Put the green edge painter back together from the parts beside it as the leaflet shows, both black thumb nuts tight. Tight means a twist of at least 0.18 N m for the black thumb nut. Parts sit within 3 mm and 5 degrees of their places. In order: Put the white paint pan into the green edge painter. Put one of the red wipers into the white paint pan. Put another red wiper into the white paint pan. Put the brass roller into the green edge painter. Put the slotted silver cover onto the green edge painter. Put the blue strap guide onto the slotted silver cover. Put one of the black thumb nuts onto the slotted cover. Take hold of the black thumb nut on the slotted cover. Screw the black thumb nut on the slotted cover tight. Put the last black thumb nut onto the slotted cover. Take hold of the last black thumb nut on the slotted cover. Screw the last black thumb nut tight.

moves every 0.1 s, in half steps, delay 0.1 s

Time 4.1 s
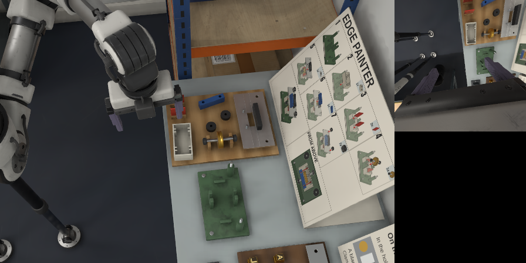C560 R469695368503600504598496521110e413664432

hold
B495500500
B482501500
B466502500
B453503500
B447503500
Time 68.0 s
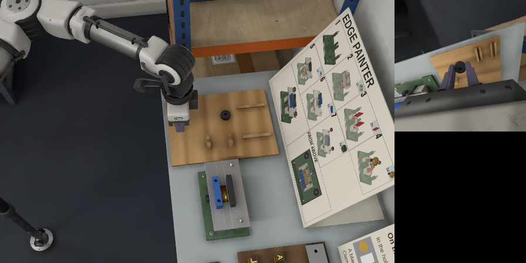C560 R483739392500600500496500600025e399684430

R554470409e577480455
R558480404
R556486402
R556486402e577492438
R558486404e575492434
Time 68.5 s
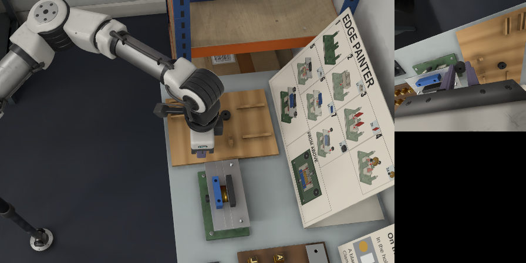C560 R496732368500600500496500600025e418679418

R558486404e572490427
R556488403
R556488402
R556488403
R554490409e554496411
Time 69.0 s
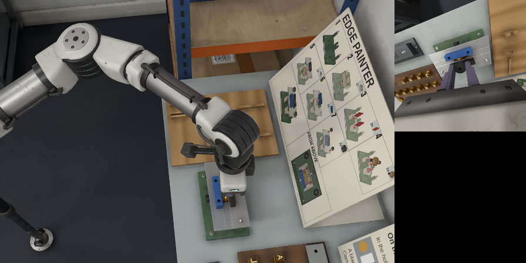C560 R511728343500600500496500600025e436678399

R542502431
R527514456
R512520480
R504516493
R501508498
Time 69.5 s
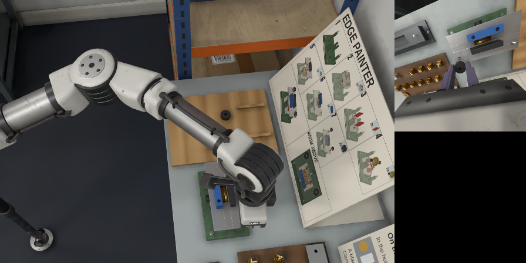C560 R519730330500600500496500600025e445679384

hold
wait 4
R494508500
R489518501
R489522501
R494520500
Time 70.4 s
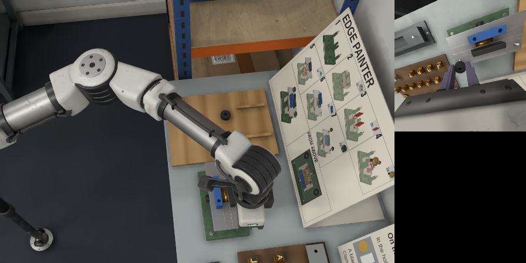C560 R518732330500600499496501600025e445681385

R498518499501500502500
R500516500
R500512500500500500500
R500508500
R500504500
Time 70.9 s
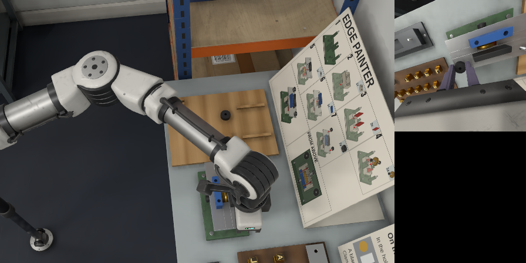C560 R517737330499600500496500600025e445683385

hold
hold
R500502500500546500500e500500500
R500502500500592500500
R500502500498614499500e502508501
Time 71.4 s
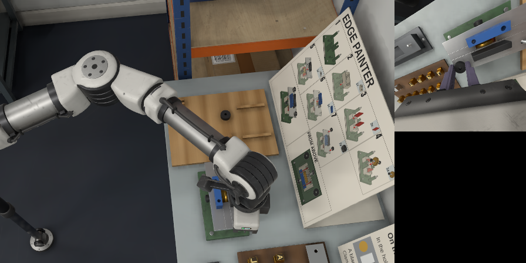C560 R517737330500600500516500599025e445683386

R500502500498616499500
R502502501498616499500e502506499
R502502501500616500500
R502502501498616499500e502506499
R502502501498618499500
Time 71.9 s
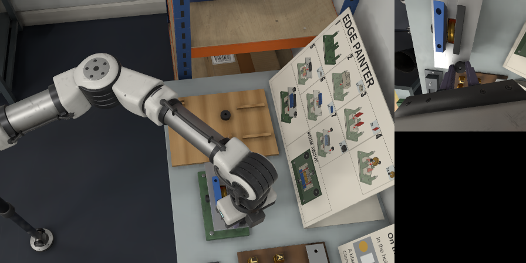C560 R517737330499600500593500538025e446685385

R501502502498618499500e499504502
R501502502500616500500
R501502502500616500500
R502502501498616499500e502506499
R504502501498616499500
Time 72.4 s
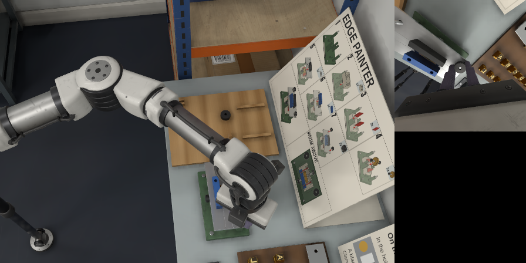C560 R516737330499600500580501440025e446687385

R504502501499616498500e499502502
R504502501499618498500
R504502501499618498500e499500502
R504502501498616499500
R504502501498608499510
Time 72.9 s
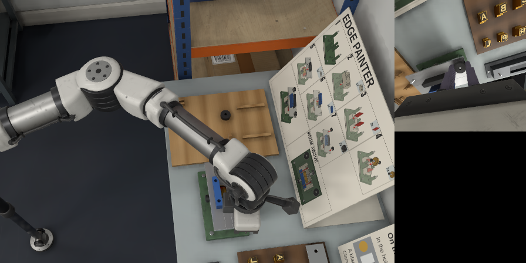C560 R516737330499600501489501401025e446688385

R504502501498570499508
R504502501498530499500
hold
hold
hold
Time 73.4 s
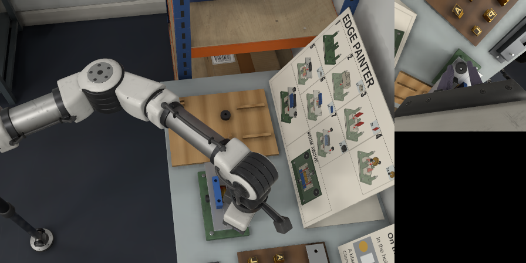C560 R517738330499600500449500414033e446690386

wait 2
R500500500500450500500e500490500
R498500499502400501500
R498498499502376501500e498492501
R499500498500376500500
R500500500502374501500e498490499
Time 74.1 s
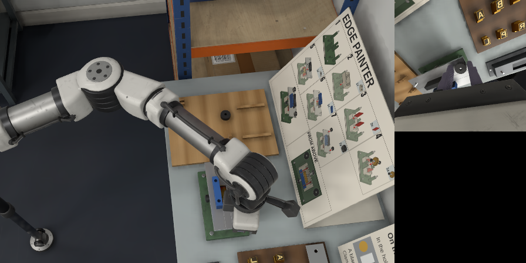C560 R517738330499600500502500400033e446688386

R500500500502374501500
R500500500502374501500
R500500500500376500500e497494503
R500500500502376501500
R500498500502374501500e498486499
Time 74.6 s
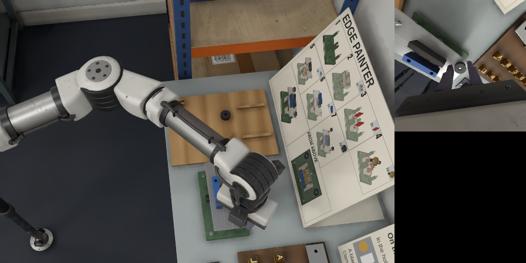C560 R517738330499600500590501457033e446687386

R501500498502374501500
R500500500502374501500
R500502500500374500500e497494503
R500502500500374500500
R500500500502376501500e498488499
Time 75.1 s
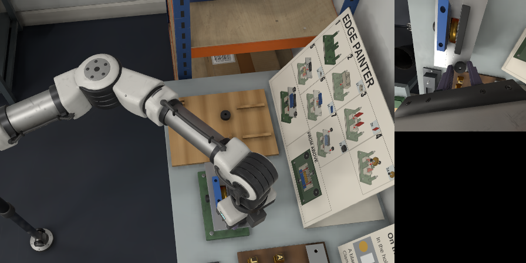C560 R517738330499600500579501562033e446685386

R500500500502376501500
R500498500502374501500e496486501
R500500500500374500500
R500500500500374500500e498486499
R500500500500376500500
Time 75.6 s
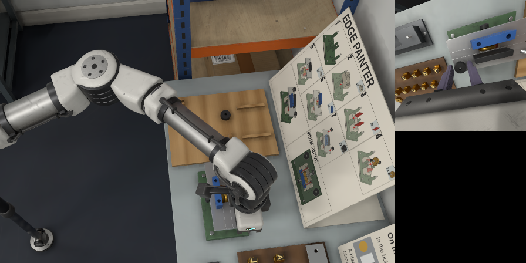C560 R517738330500600500480500598033e445682386

R500500500502376501500e499484496
R498500499502374501500
R498500499500374500500e499484498
R499500502500374500500
R500500500500374500500e499484496
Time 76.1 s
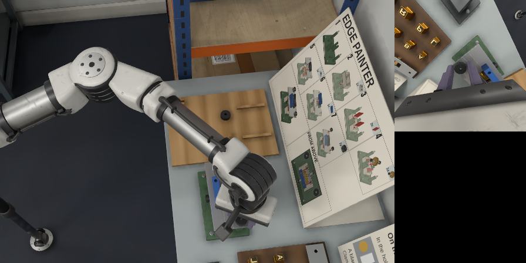C560 R517738330500600500403500526033e445679385

R500500500500382500487
R500500500502424501500
R500500500500470500500
hold
hold
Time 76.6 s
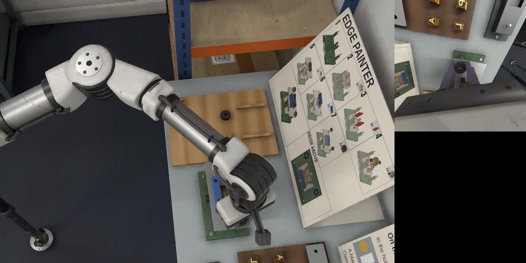C560 R517738330500600500413500450025e444677385

hold
R500500500500508500494
R500500500500550500500e500502500
R500500500500594500500
R500500500498620499500e503514503
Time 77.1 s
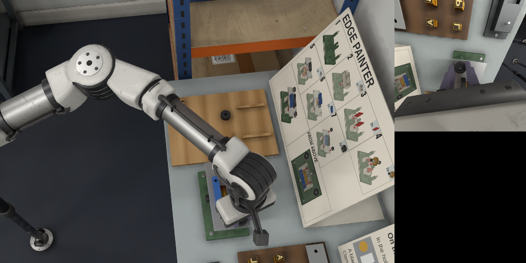C560 R517738330500600500408500462025e444677385

R501500498498624499500
R500500500498626499500e501512504
R500500500498626499500
R500500500498626499500e501510502
R500500500498624499500
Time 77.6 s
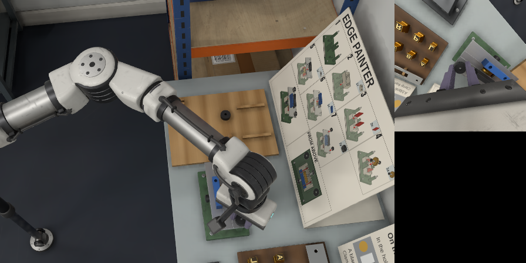C560 R517738330500600500423500564025e445681386

R501500498498624499500e502512501
R500500500498626499500
R500500500498626499500e502508501
R500500500498626499500
R500498500498626499500e502506499
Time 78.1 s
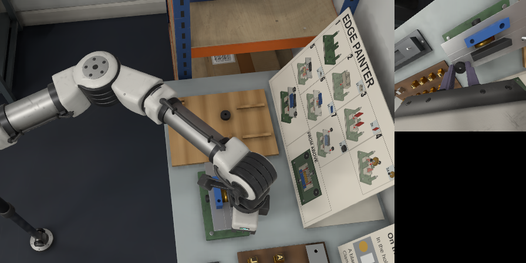C560 R517738330500600500523500597025e445684386

R500498500498626499500
R500498500498626499500e502504499
R500498500498626499500
R500498500500624500500e501502498
R500498500500624500500
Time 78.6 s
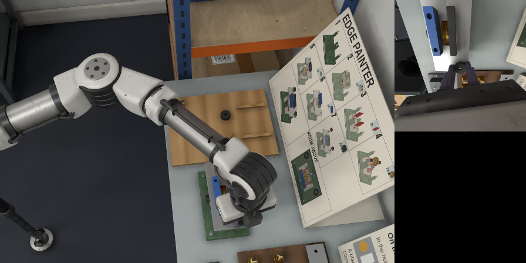C560 R517738330499600500597501523025e446686386

R500498500498626499500e502504499
R500498500498626499500
R500498500498626499500e499506502
R500498500498626499500
R500498500498626499500e502502499
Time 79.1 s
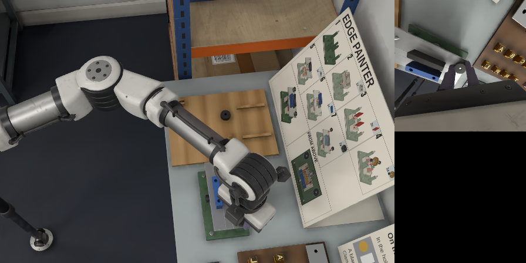C560 R517738330499600500564501423025e446688386

R500498500498626499500
R500498500498626499500e497500503
R500498500498616499510
R500498500498576499508
hold
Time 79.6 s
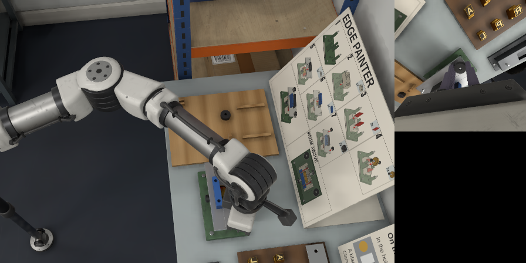C560 R517738330500600501462500408025e446689386

R500498500500506500500
hold
hold
hold
hold
R500500500500450500500e500494500
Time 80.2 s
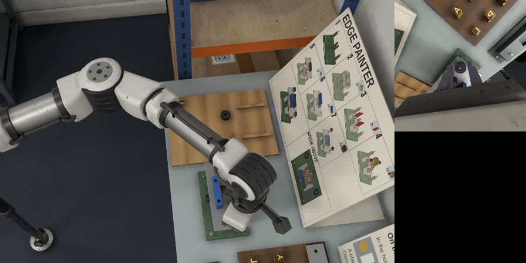C560 R517738330500600500449500414033e446689386

R500500500500402500500
R500500500502376501500e498490499
R500502500502374501500
R500500500502374501500
R500500500500376500500e500494500
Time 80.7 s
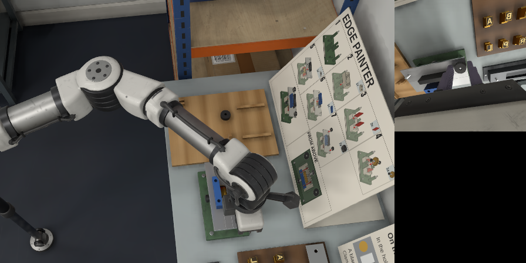C560 R517738330499600501524501403033e446688386

R501500498500376500500
R500498500502374501500e498488499
R498500499502374501500
R500500500502374501500
R500500500500374500500e497494503
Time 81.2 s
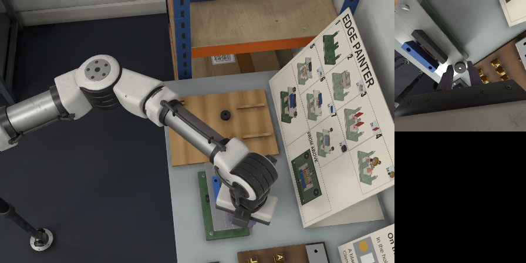C560 R517738330499600500598501478033e446686386

R500500500500374500500
R500500500502376501500e498488499
R500500500502376501500
R500500500502374501500e498488499
R500500500500374500500
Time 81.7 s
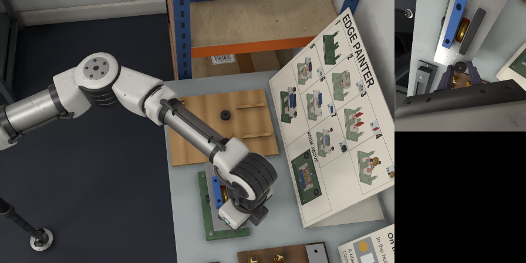C560 R517738330500600500564500577033e446685386

R500500500500374500500e501488498
R500500500500374500500
R500500500502374501500e499486498
R500500500502376501500
R500498500500376500500e499484498
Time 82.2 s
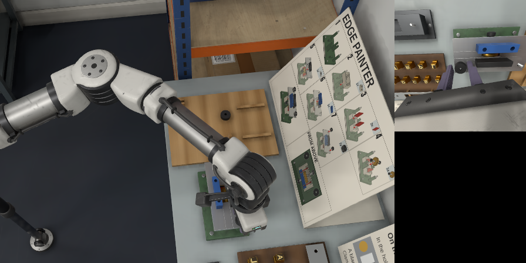C560 R517738330500600500459500591033e445682386

R500500500500374500500
R500500500500374500500e499484498
R500500500502374501500
R500500500502376501500e497484497
R500500500500384500487
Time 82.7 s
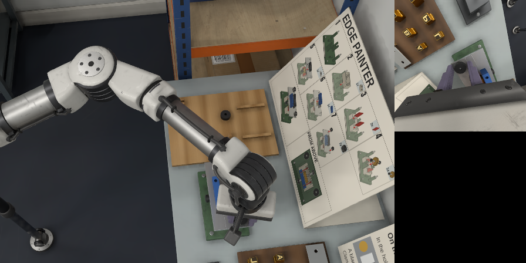C560 R517738330500600500400500504033e445679385

R500500500500424500500
R500500500500468500500
hold
hold
hold
